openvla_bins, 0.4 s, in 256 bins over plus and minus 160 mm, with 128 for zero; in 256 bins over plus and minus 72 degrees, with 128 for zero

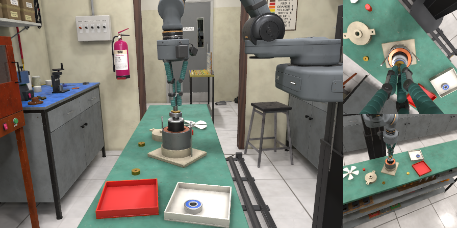R 13 -39 909, 4 97 24, 99 -2 -11, 9. Base. Camera 1232, -3 -97 -24

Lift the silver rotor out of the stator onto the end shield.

126 81 116 128 128 128 0 128 128 128
